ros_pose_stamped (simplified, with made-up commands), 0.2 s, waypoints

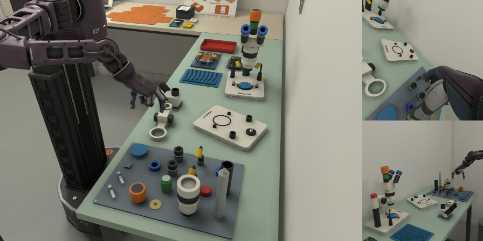R 433 -309 184, 0 0 -100, 99 17 0, 75, tips 13 -4 104, 20 83 105, 5 84 105, -8 33 55, -18 33 50. Base. Camera 732 -965 651, -23 78 -59, 96 28 0
pose: {position: {x: 0.4331, y: -0.3095, z: 0.1844}, orientation: {x: -0.645, y: -0.764, z: 0.000, w: 0.001}}
gripper: {position: 0.0748}
thumb: {thumb_x: 0.0129, thumb_y: -0.0039, thumb_z: 0.1045}
index: {index_x: 0.0197, index_y: 0.0829, index_z: 0.1053}
middle: {middle_x: 0.0052, middle_y: 0.0842, middle_z: 0.1052}
ring: {ring_x: -0.0085, ring_y: 0.0334, ring_z: 0.0553}
little: {little_x: -0.0176, little_y: 0.0332, little_z: 0.0496}
base: {forward: 0.0000, left: 0.0000, turn_left: 0.000}

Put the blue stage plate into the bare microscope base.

pose: {position: {x: 0.4163, y: -0.3135, z: 0.1381}, orientation: {x: -0.618, y: -0.787, z: 0.000, w: 0.002}}
gripper: {position: 0.0756}
thumb: {thumb_x: 0.0128, thumb_y: -0.0048, thumb_z: 0.1042}
index: {index_x: 0.0197, index_y: 0.0839, index_z: 0.1053}
middle: {middle_x: 0.0052, middle_y: 0.0838, middle_z: 0.1053}
ring: {ring_x: -0.0085, ring_y: 0.0334, ring_z: 0.0550}
little: {little_x: -0.0172, little_y: 0.0332, little_z: 0.0495}
base: {forward: 0.0001, left: -0.0001, turn_left: 0.000}
